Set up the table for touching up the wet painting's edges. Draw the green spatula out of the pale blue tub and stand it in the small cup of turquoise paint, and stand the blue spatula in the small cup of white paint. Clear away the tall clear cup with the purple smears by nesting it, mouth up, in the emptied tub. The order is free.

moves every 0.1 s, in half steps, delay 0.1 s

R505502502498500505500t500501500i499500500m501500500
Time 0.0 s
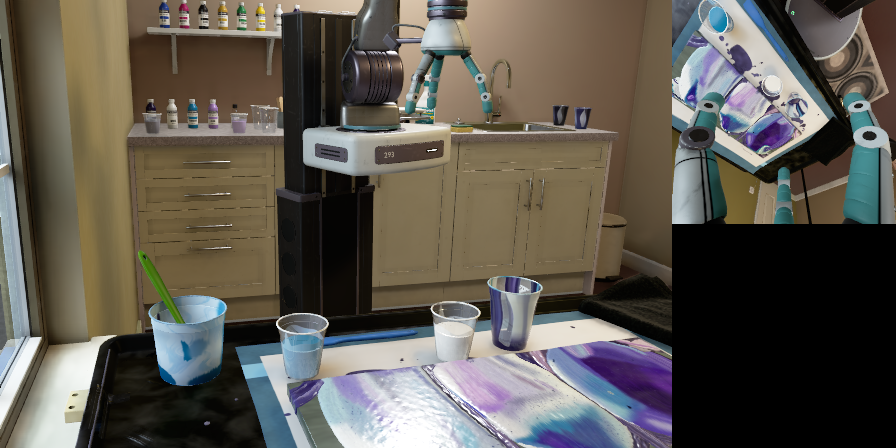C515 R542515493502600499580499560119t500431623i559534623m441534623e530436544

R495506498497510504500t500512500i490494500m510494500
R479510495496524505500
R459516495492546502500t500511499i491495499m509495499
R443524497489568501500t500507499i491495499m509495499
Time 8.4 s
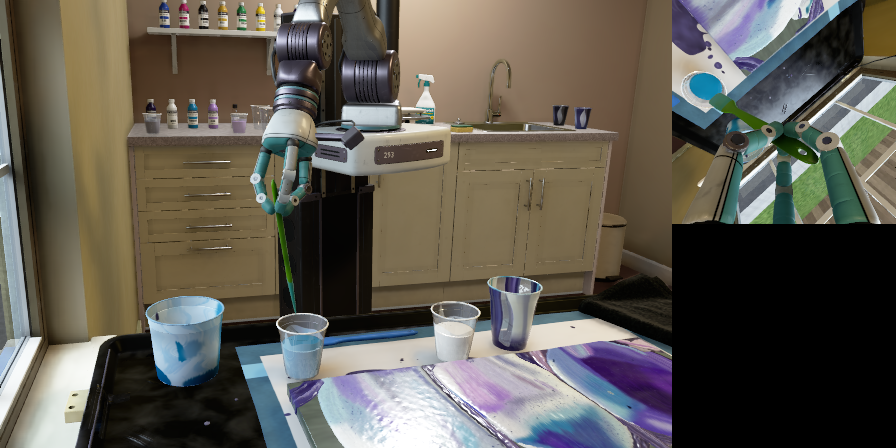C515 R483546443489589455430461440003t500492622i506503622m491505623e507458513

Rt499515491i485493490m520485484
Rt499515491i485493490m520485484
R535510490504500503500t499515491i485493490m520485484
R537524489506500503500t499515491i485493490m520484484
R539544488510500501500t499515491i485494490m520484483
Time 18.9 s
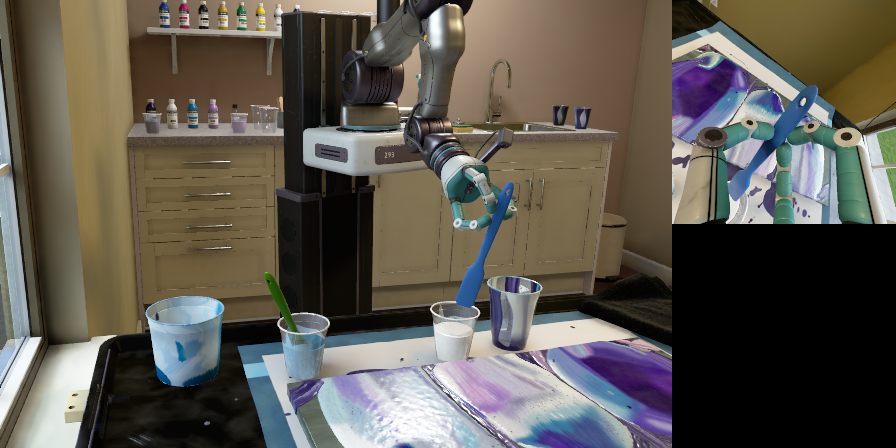C515 R558552462533543416409492460013t500482612i509505609m490506609e547472506

R536568524504498507500
R531574519
R530568518
R529556516
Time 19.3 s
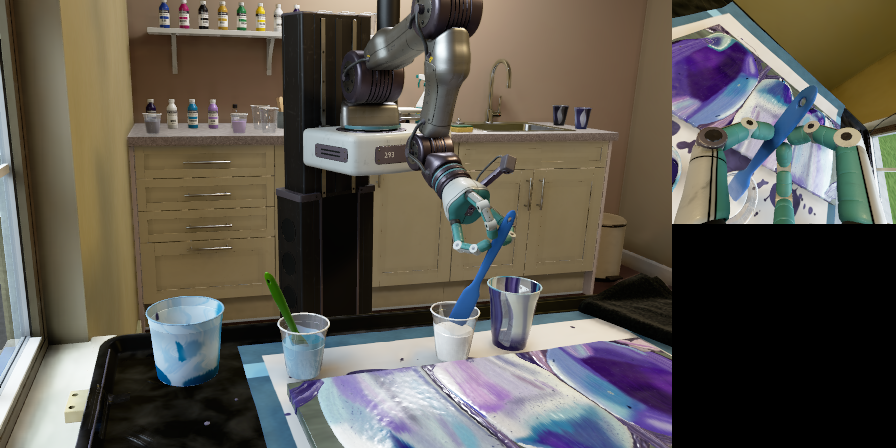C515 R558565464533546418410490458013t500482612i509505609m490506609e549485501

R531544515
R530536513
R532524512
hold
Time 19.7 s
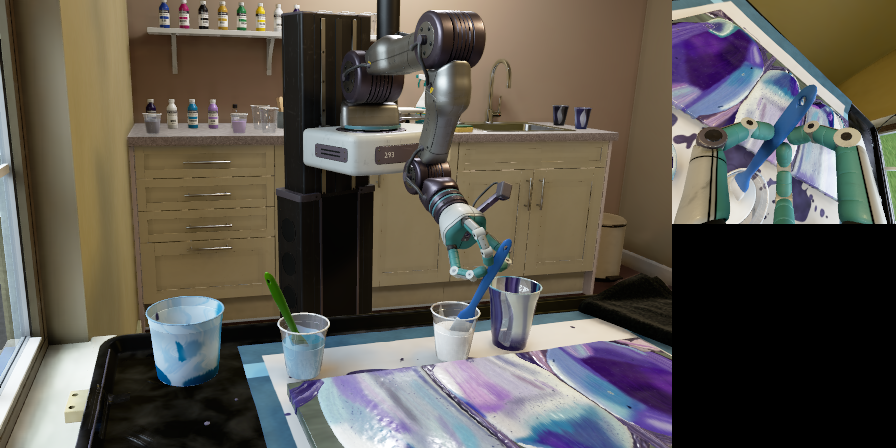C515 R558574465533546418410489458013t500482612i509505609m490506609e549492499

hold
hold
hold
Rt500507496
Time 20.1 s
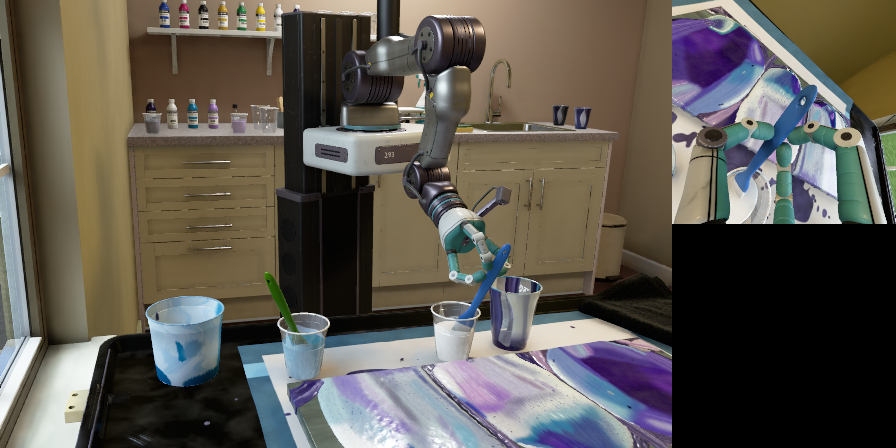C515 R558574465533546418410489458013t500482612i509505609m490506609e549493499

Rt500505497i499499499m501499499
Rt500497500i506503501m494504501
Rt500491499i514508502m487508502
Rt500488500i515509502m485509502
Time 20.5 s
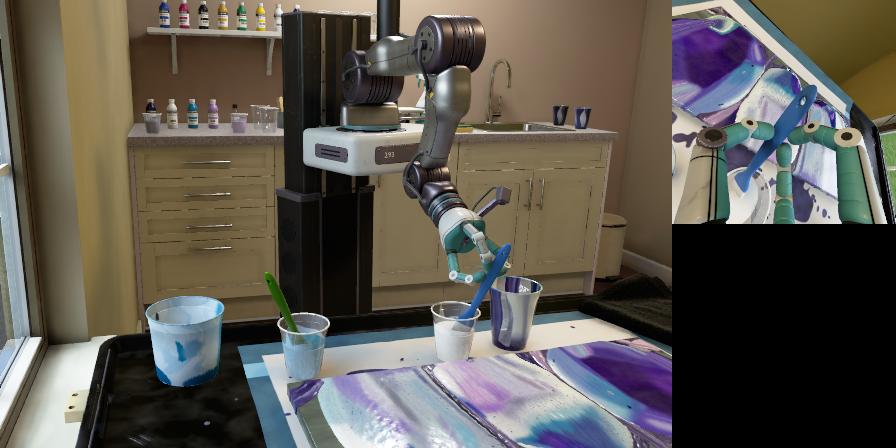C515 R558574465533546418410489458017t500481612i511507610m488507610e549493499

hold
hold
Rt500499500
hold
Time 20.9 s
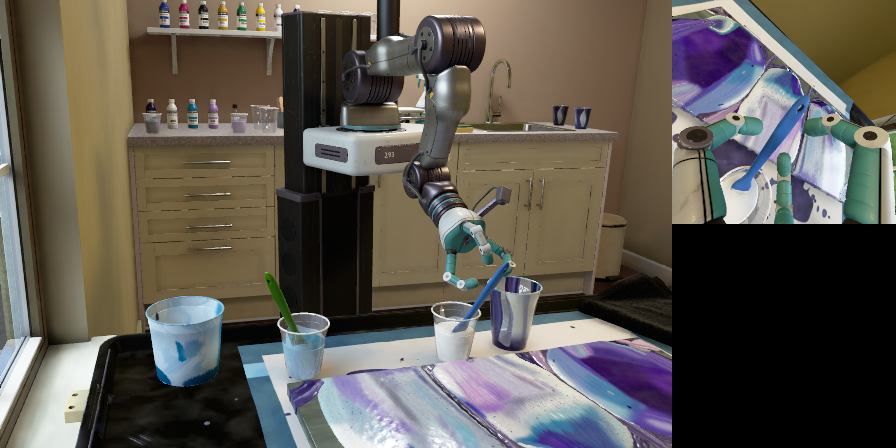C515 R558574465533546418410490458044t500470612i525514611m475514611e549493499

Rt500500499
hold
hold
hold
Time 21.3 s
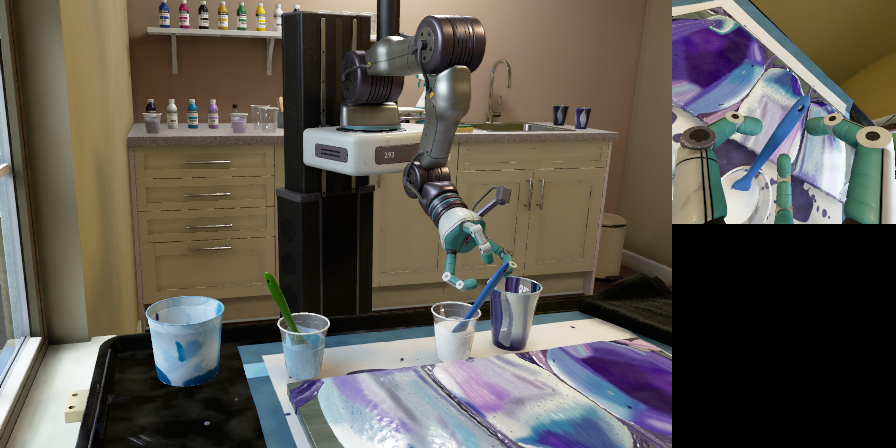C515 R558574465533546418410490458045t500471611i525515611m474515611e549493499

R530502513i501500500
R528492521501502502500t500496505i511506511m489506511
R524480532502500504500t500481512i518510511m482510511
R524466548506496511500t500473511i529517509m471517509
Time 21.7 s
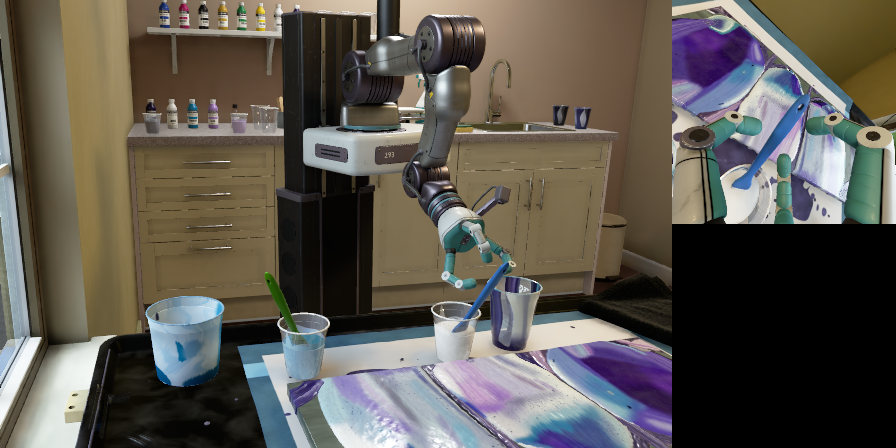C515 R557573466533547418410489458055t500468614i531518617m469518617e549490500

R526460561509490520500t500468507i523513504m477513504
R539470559512476539500i517510501m483510501
R553484551514462551500t500487499
R563494545514452559500
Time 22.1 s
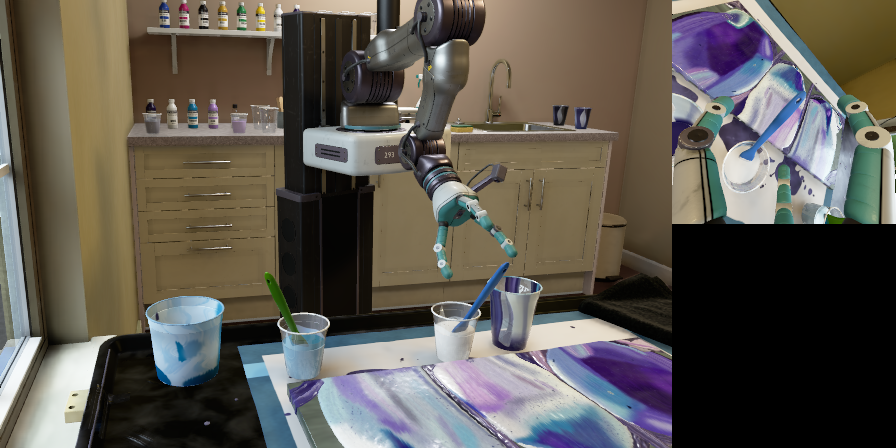C515 R557566475533558426419476446119t500435624i558533624m442534624e550476505

R565496544515448558500
R564500543514446556500
R562502543515444553500
R563506545516440550500
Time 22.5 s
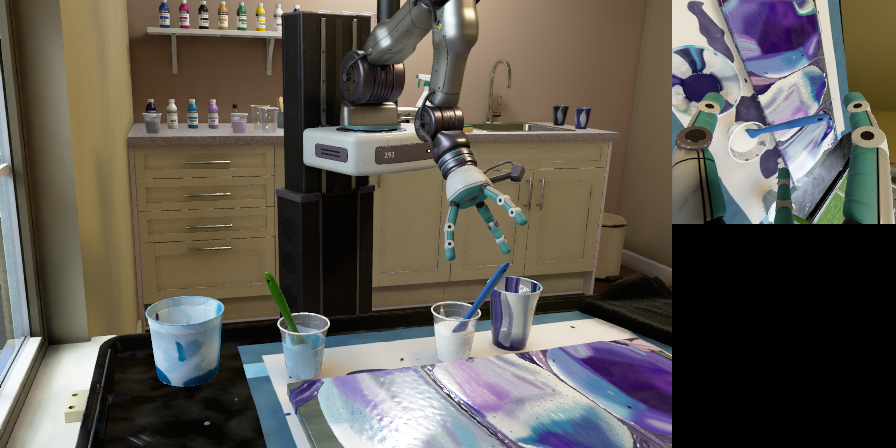C515 R563566481530578445458459419119t500432623i559534624m440534624e551464514

R563508545517438548500
R561512544516436546500
R558516544517436543500
R555522543518434541500
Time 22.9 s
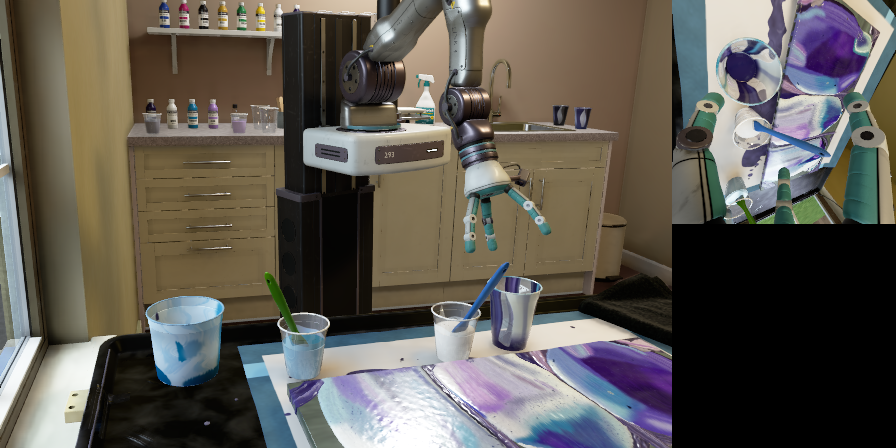C515 R569567487523591467512463408119t500431623i559534624m440534624e555460518

R552524540518436538500
R543522533516446530500
R532516526511462521500
R523510517505480513500
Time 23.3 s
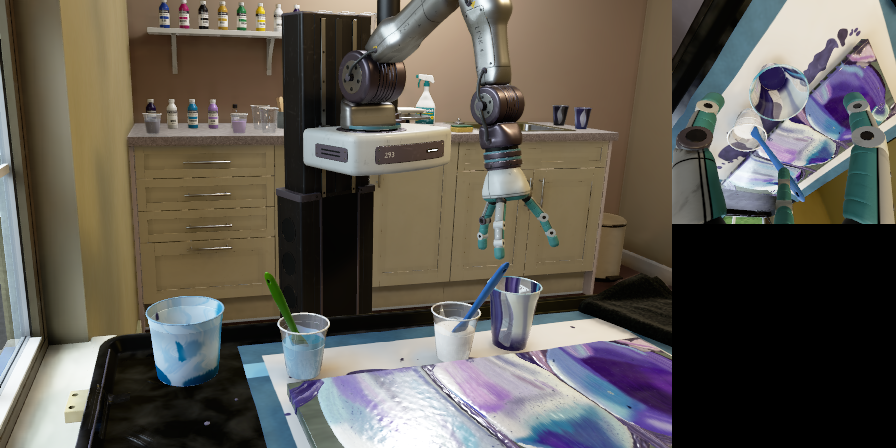C515 R574572492512598486555482419119t500432623i559534624m440534624e559464519

hold
R516504509
R515504508
R515506506t500505500i495497499m505497499
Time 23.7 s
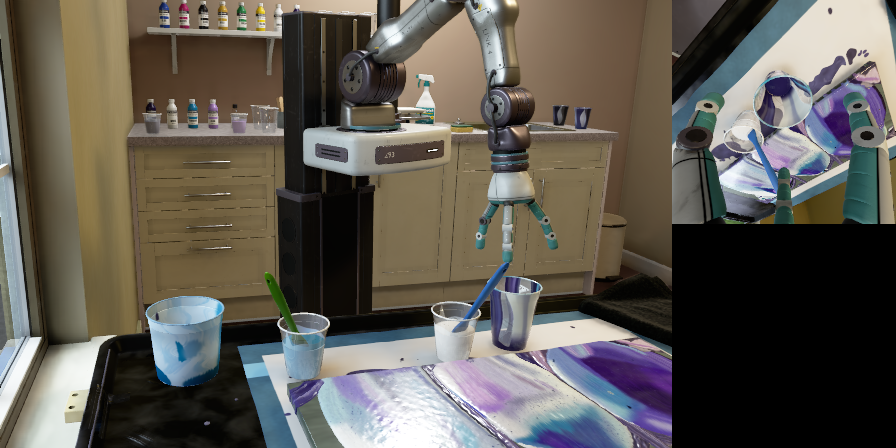C515 R574572493511599489560485422119t500432623i559534624m440534624e560464519

R514516501501500506500t500513500i490494499m510494499
R513528500502500508500i491495499m509495499
R517544498505500509500t500510500i491495500m509495500
R517554498505500509500t500506500i490494500m510494500
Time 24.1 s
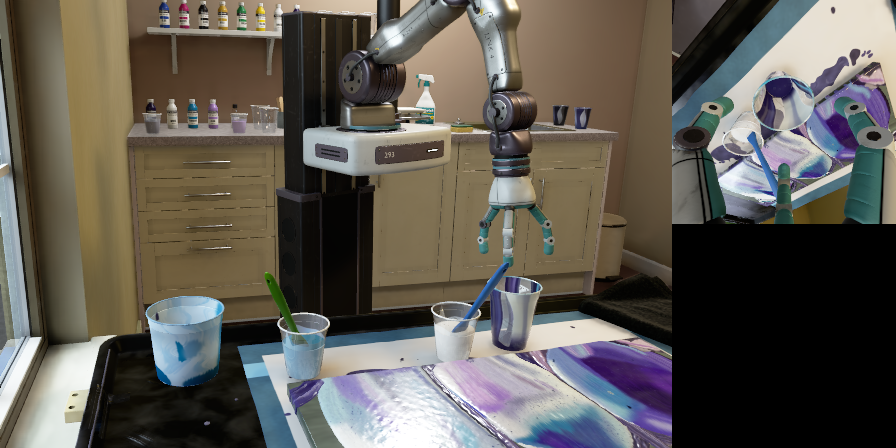C515 R574576493509599491561488421101t500443623i550529623m450529623e561469516

R515554499505500509500t500505500i491495500m509495500
R512546500t500505500i496498500m504498500
R510540501500500504500t500505500i497498500m503498500
R510532501t500497500i496498500m504498500
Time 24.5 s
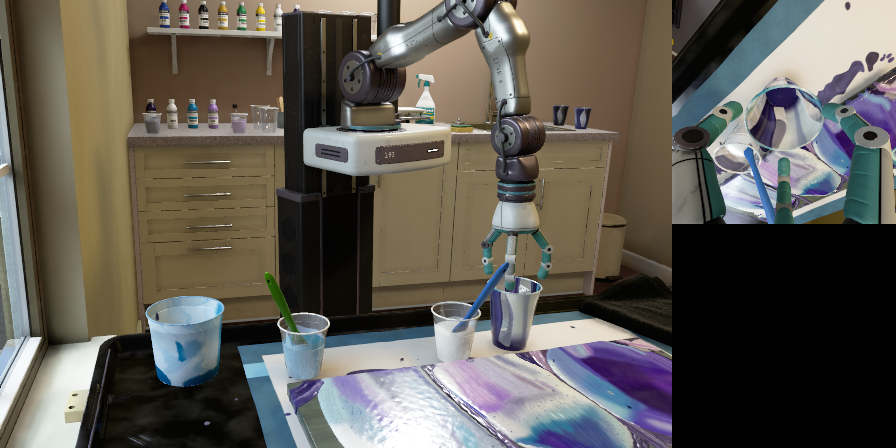C515 R575586492506600495561493421084t500450623i542524623m458524623e564478513

R508520502t500501501i490494500m510494500
Ri489493500m511494500
Rt500507500i487492499m513493499
hold
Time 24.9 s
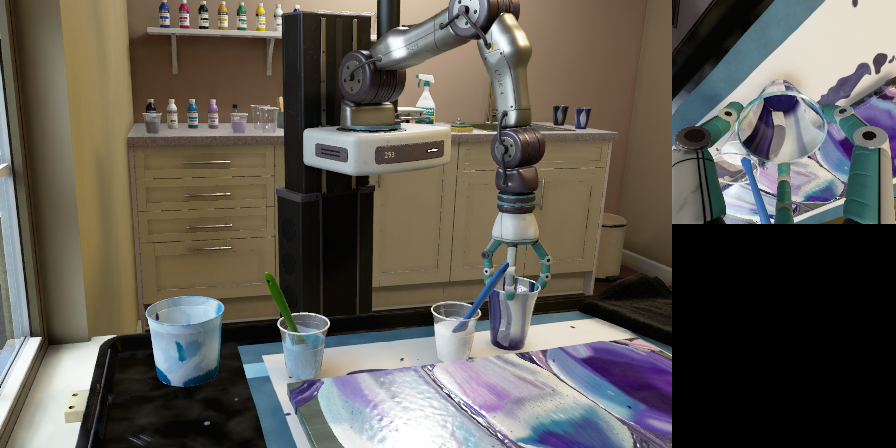C515 R576588492506600495561493421080t500451624i540523623m461523623e565479512

hold
R508506502t500504500
Rt500503500i489494499m511494499
Rt500502500i490494500m510495500
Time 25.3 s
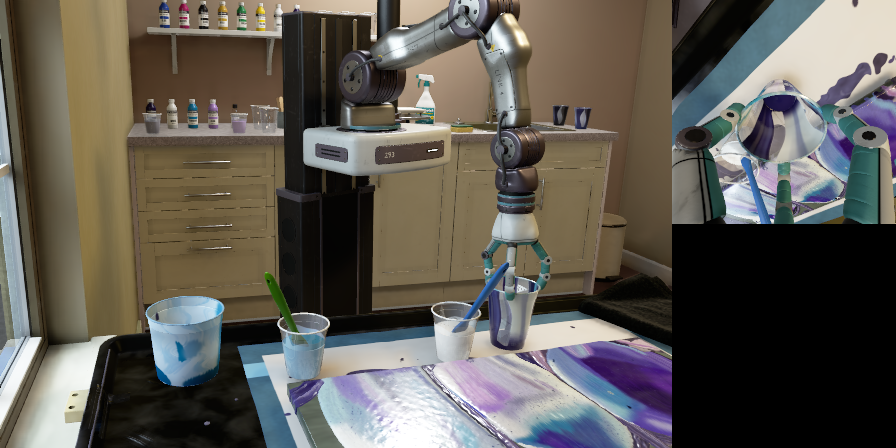C515 R576588492506600495561493421079t500452624i539523623m461523623e565479512

Rt500501500i491495500m508495500
Rt500501500i493496500m507496500
Rt500499500i494497500m506497500
hold
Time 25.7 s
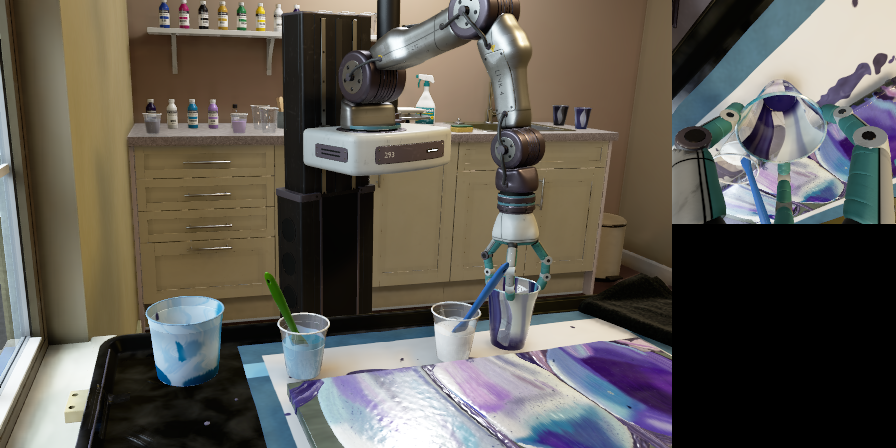C515 R576588492506600495561493421079t500451624i539523623m461523623e565479512

Rm505497500
hold
Rt500501500m506496500
Ri493496500
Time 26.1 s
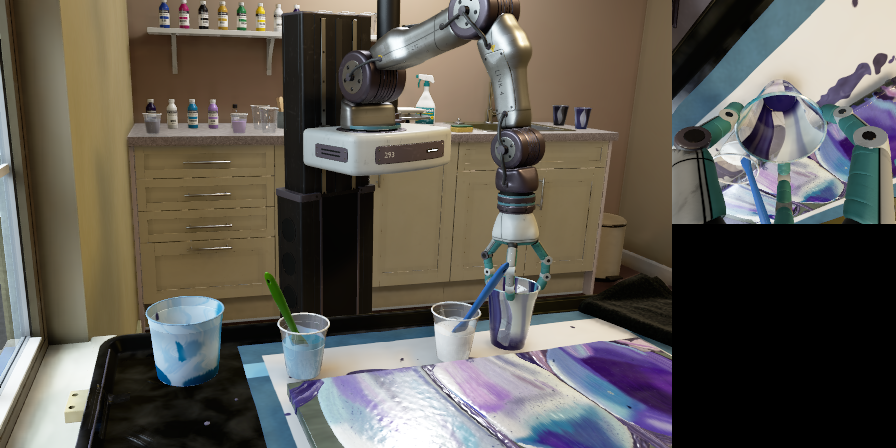C515 R576588492506600495561493421080t500450624i539523623m461523623e565479512

R505502502t500503500i491495500m509495500
R505486504t500505500i489493499m511494499
R502466508497500504500i488493499m512493499
R497438511496502502500
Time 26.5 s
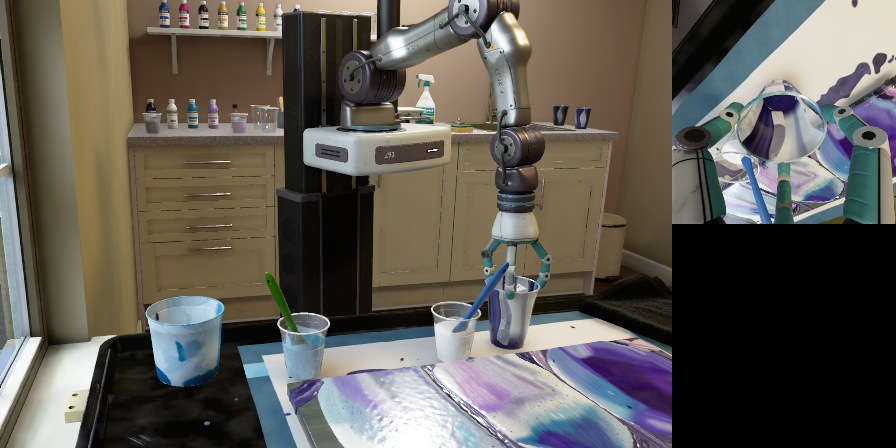C515 R575586493505600496561493421079t500451623i539523623m461523623e564476513

R489416513494504501500
R470410512493510499500
R449418507491516500500
R427440499491528500500
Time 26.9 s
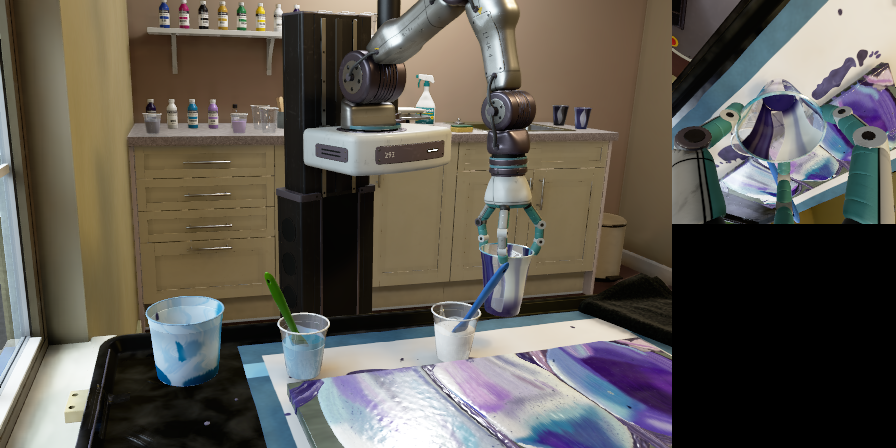C515 R569569494508599492557489419079t500451623i539523623m461522623e555459519

R410464490491538500500
R398482480492544502500
R394488476495546503500
R390490473496548505500
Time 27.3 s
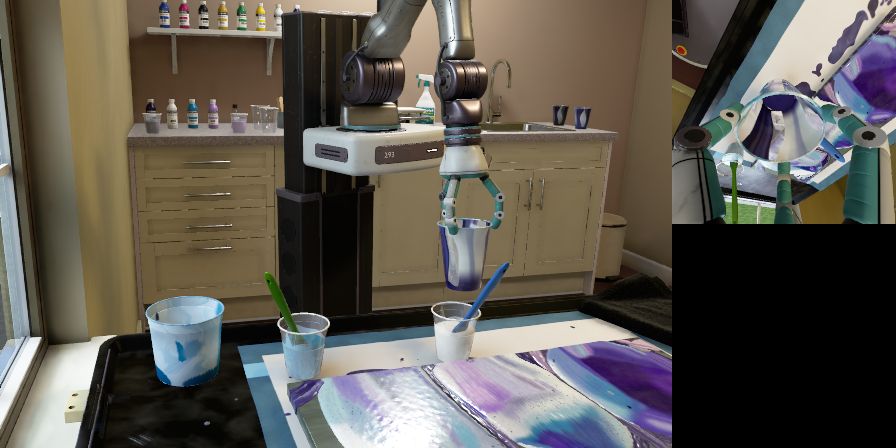C515 R547561491508599485534484407079t500451623i539523623m461522623e539452519

R388490470496548505500
R389488467496548505500
R388488465498548505500
R387490464498546505500
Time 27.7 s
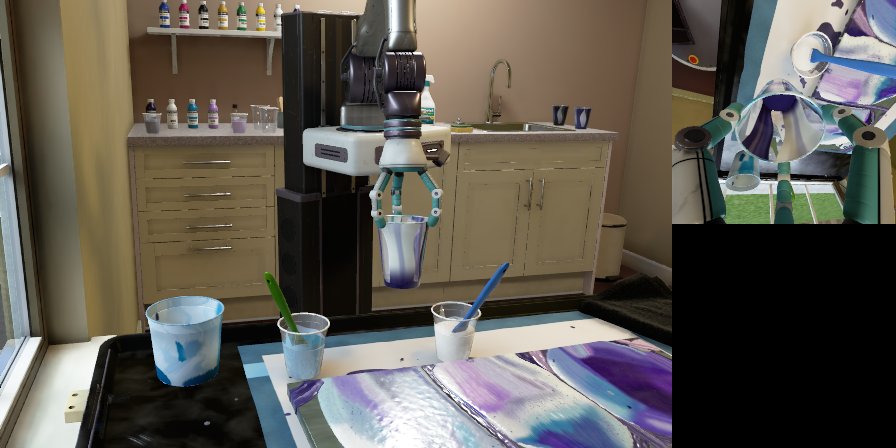C515 R521558484503598482502482402079t500451623i539523623m461522623e523450519

R386492462500544504500
R385494460501542506500m512494499
R382496459503538505500m512494499
R378498460505534504500m512494499
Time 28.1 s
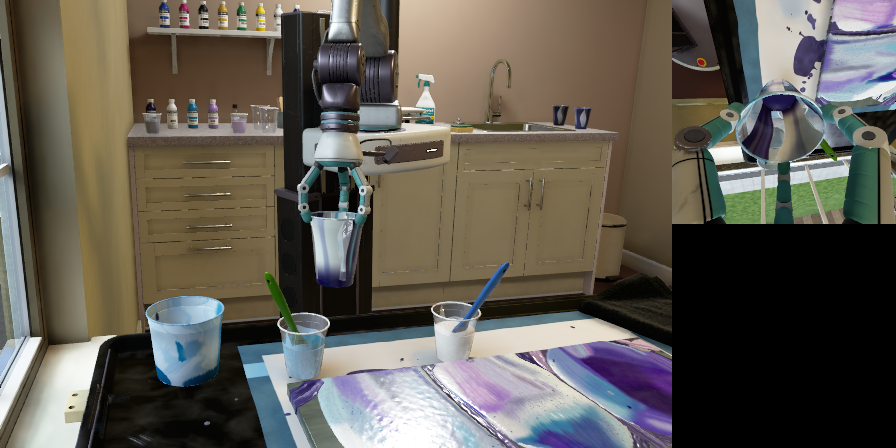C515 R494556478497598482473482405079t500451623i539523623m461522623e508452518

R375500459505532504500m512494499
R374502457506530503500m512494499
R375504459506526503500i488494499m512494499
R388508461505522502500i488494499m512494499
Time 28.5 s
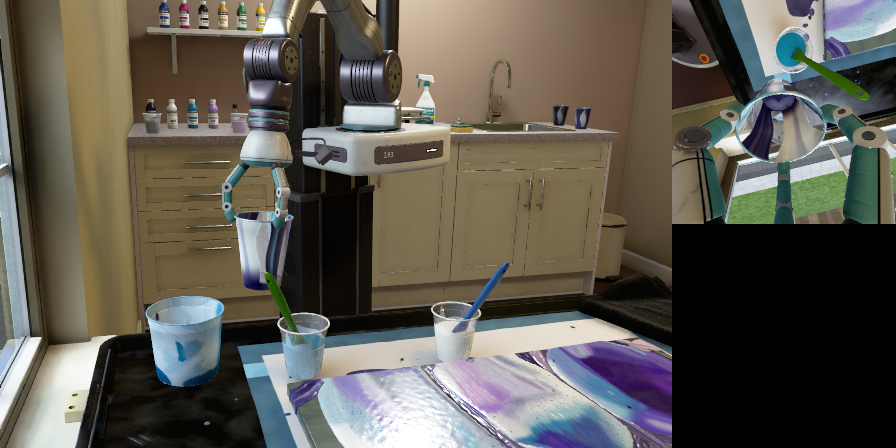C515 R466556470495599487453486413079t500451623i539523623m461522623e494462515

R405508463505518502500i488494499m512494499
R432508471505514502500i488494499m512494499
R457506480504508503500i488494499m512494499
R485504490502504504500i488494499m512494499
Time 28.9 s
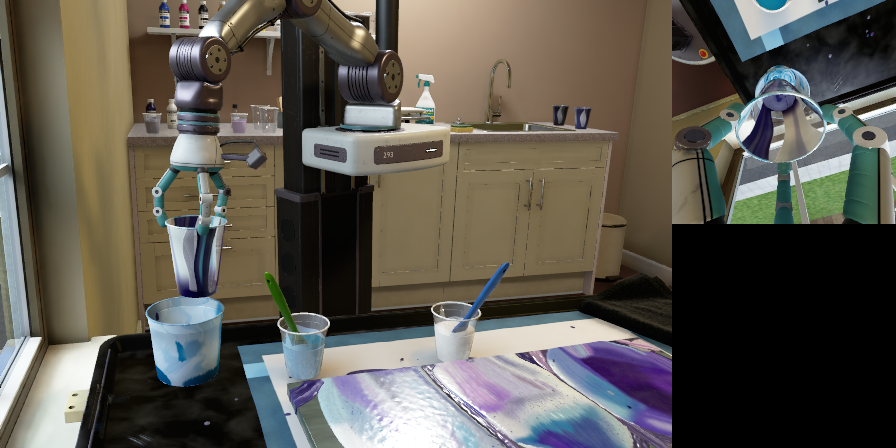C515 R446557464495599491443490418079t500451623i539523623m461522623e484475512

Ri488494499m512494499
R512502500i488494499m512494499
Ri488494499m512494499
R512506500i488494499m512494499
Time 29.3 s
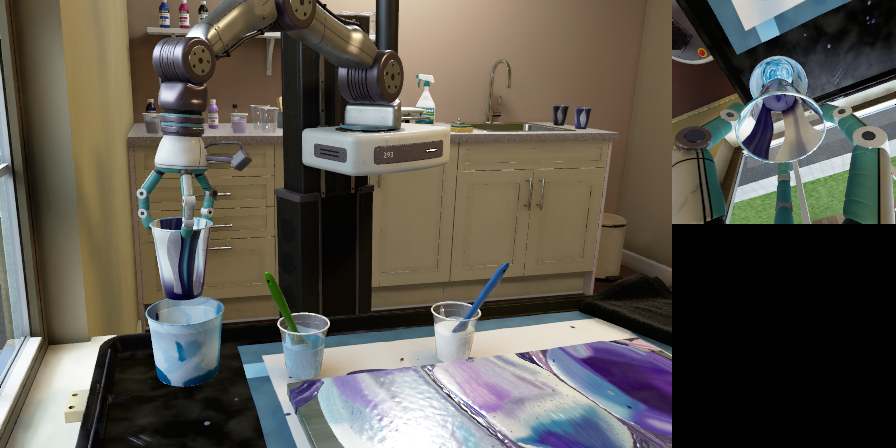C515 R444557463495599490443489419079t500451623i539523623m461522623e484476512

R511520499i488494499m512494499
R509540495504500503500i488494499m512494499
R507562492505500502500i488494499m512494499
R507576492505500502500i488494499m512494499
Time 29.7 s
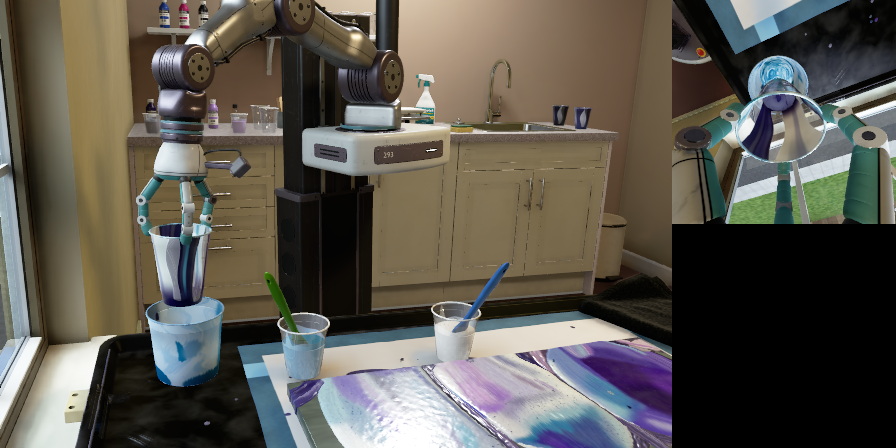C515 R444563462496600491443490419079t500451623i539523623m461522623e482483510

R509584495505500502500i488494499m512494499
R508582498505502502500i488494499m512494499
R510568501505502502500i488494499m512494499
R513552507i488494499m512494499
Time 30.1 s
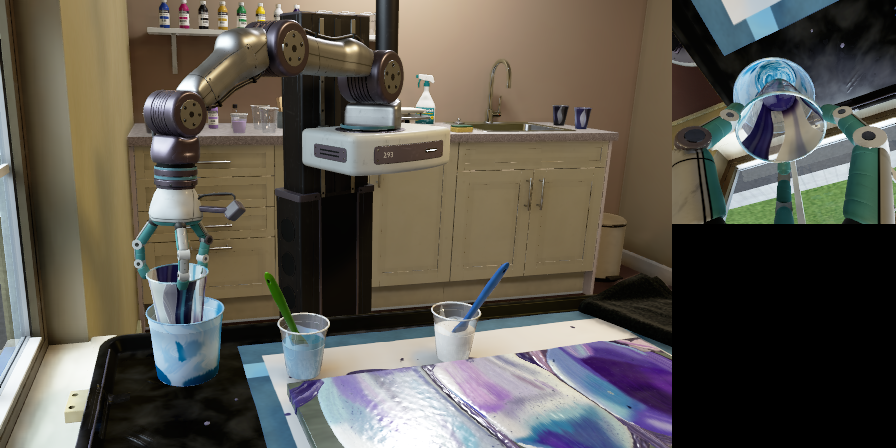C515 R442579460498600494442494419079t500451623i539523623m461522623e480502507

R518538513i488494499m512494499
R520528516i488494499m512494499e494580510
R519514517i488494499m512495499e495562512
R519504519i488494499m512494499
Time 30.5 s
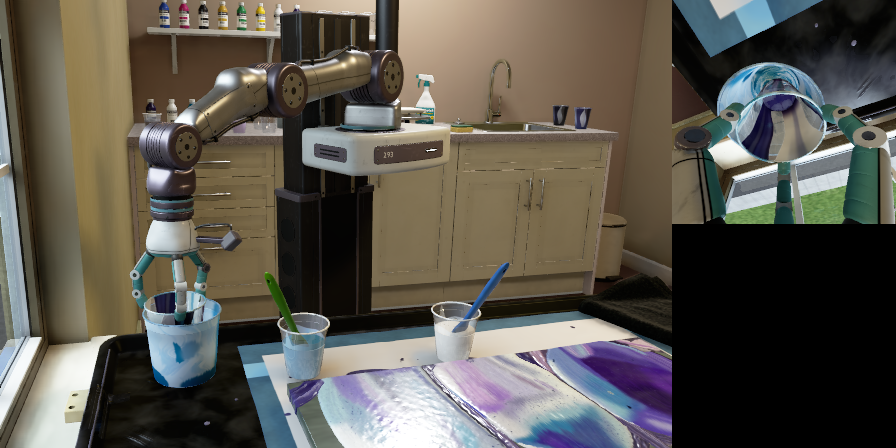C515 R442587459498600495442495419079t500451623i539523623m461523623e480514507

Ri488494499m512495499
R522496520i488494499m512495499
Ri487494499m512495499
Ri487494499m512495499
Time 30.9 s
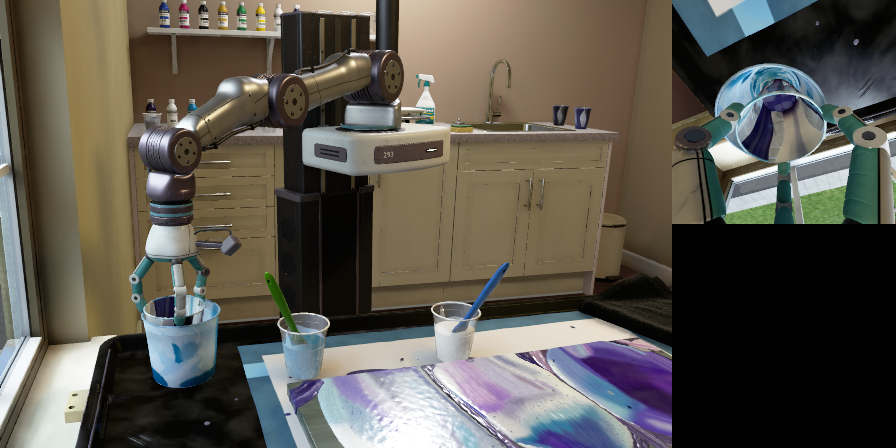C515 R442588459498600495442495419079t500451623i539523623m461522623e480514507

Rt500503500i491496500m509496500
Rt500501500i497499500m503499500
Rt500499500i501501500m499501500
Rt500497500i503502500m497501500
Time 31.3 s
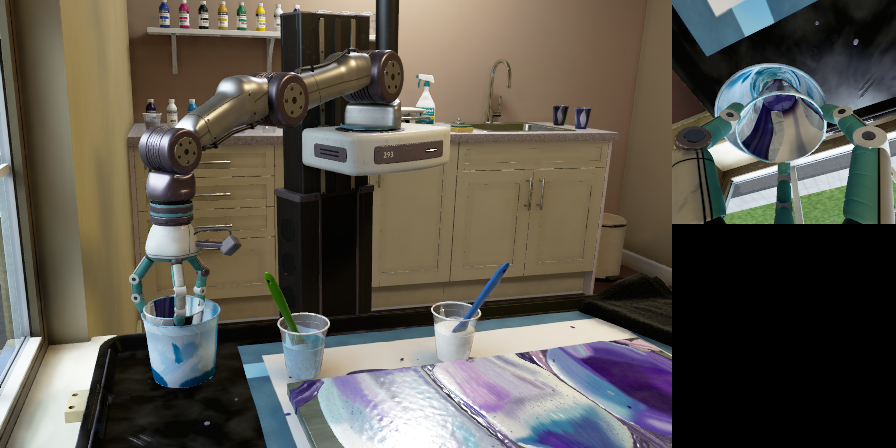C515 R442588458498600495442495419080t500451623i540523623m460523623e480514507

Rt500495500i504502500m496502500
Rt500495500i505503500m494503500
Rt500499500
Ri502501500m498501500
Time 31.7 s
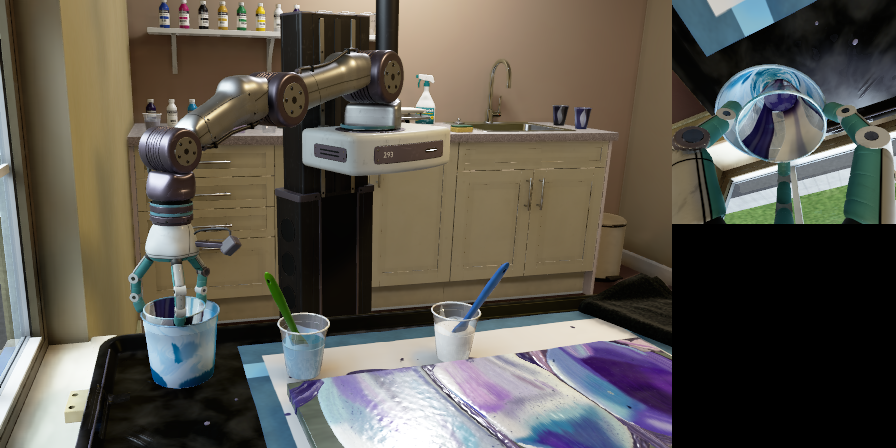C515 R442588458498600495442495419090t500446623i544525623m456525623e480514507

hold
hold
hold
hold
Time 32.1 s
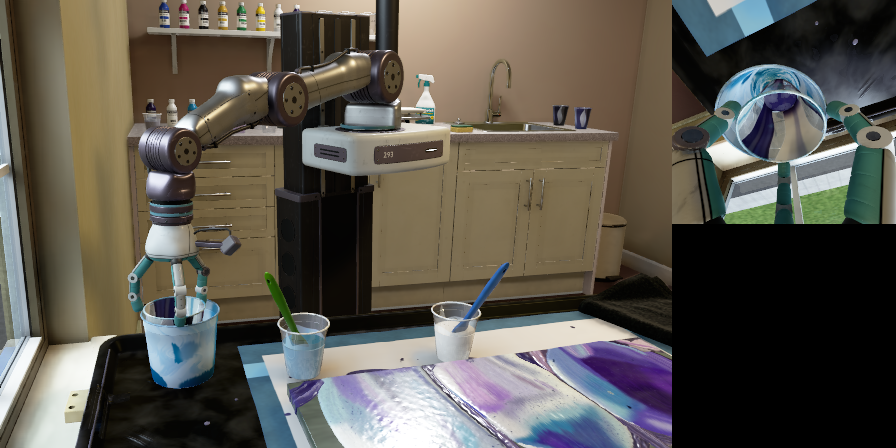C515 R442588458498600495442494419091t500448623i545526623m455526623e480514507

hold
hold
R522494520
R521482518
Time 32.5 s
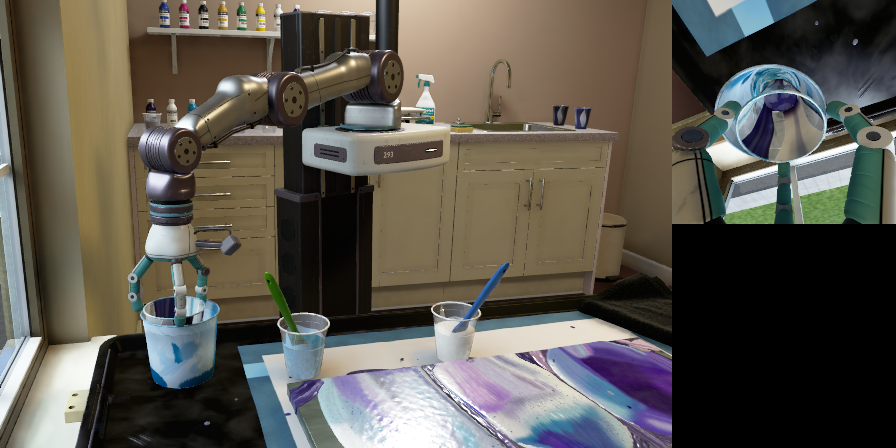C515 R442588458498600495442495419091t500448623i545526623m455526623e480513507

R519466519500500504500
R521448523498500505500
R525434525495500507500
R534436529491500512500
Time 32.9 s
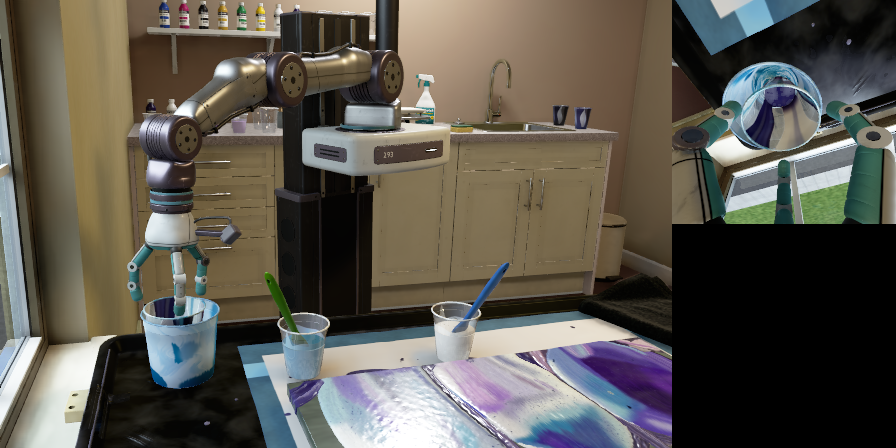C515 R442580459497600492442492419091t500448623i545526623m455526623e481495507

R541444530487500514500
R545450528484500516500
R547448527480500518500
R549444528478502519500
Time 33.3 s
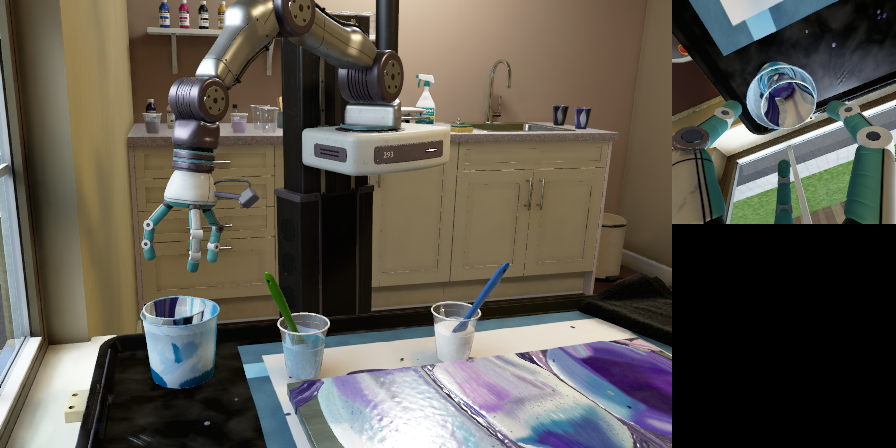C515 R447567465488597480444477421091t500448623i545526623m455526623e485471514

R546450523480502518500
R542464514487502514500
R535482501493500508500
R527494492
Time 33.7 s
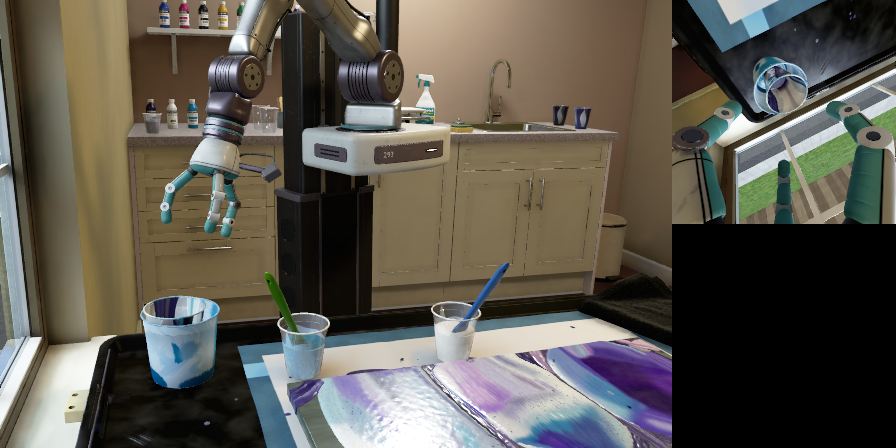C515 R451558471479592467446461425091t500448623i545526623m455526623e490459520

hold
hold
hold
hold
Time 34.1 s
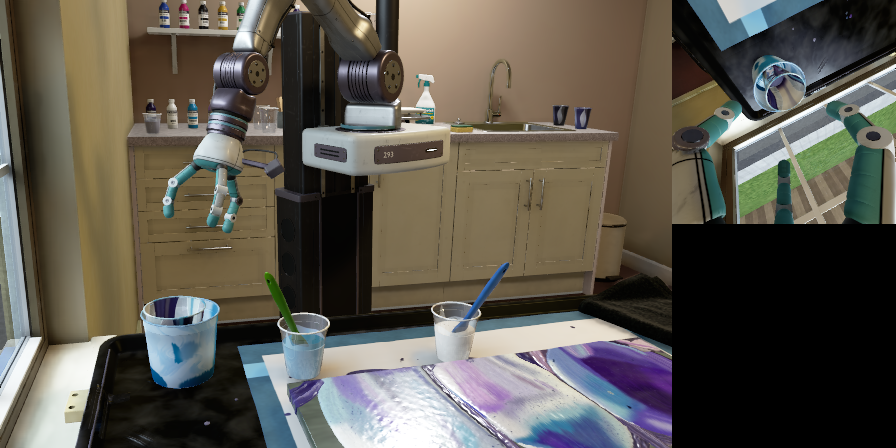C515 R451557471478592467447460425091t500448623i545526623m455526623e490459520

hold
hold
hold
hold
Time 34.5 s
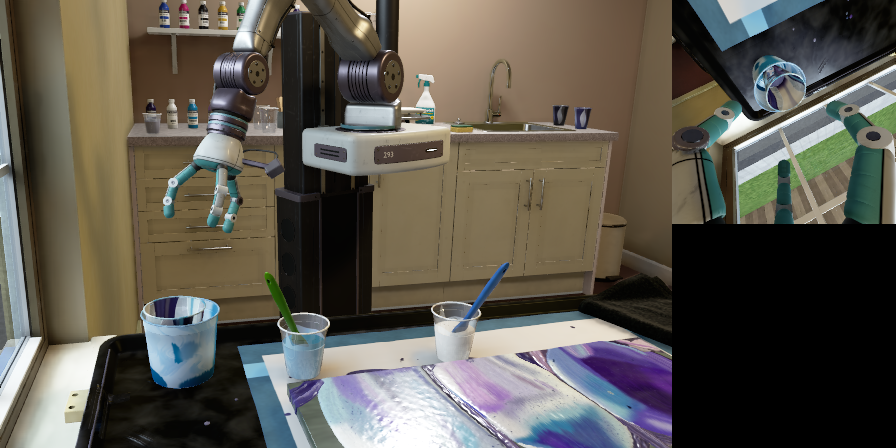C515 R451557471479592467447461425091t500448623i545526623m455526623e490459520

hold
hold
hold
hold
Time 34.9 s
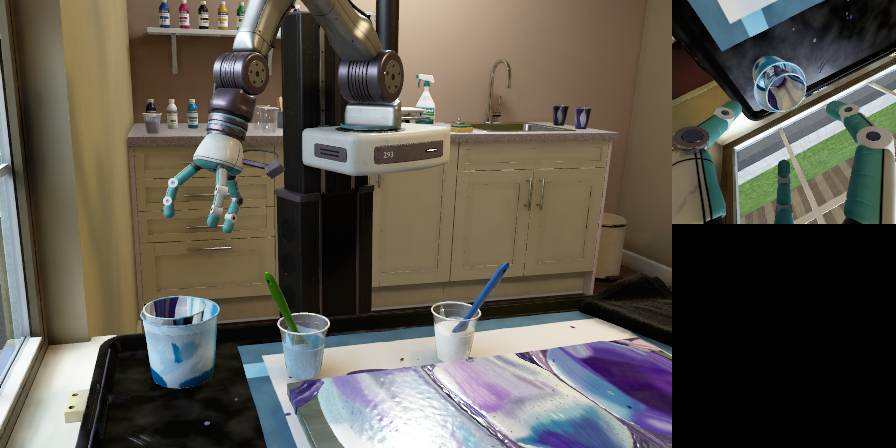C515 R451557471479592467447461425091t500448623i545526623m455526623e490459520

hold
hold
hold
hold
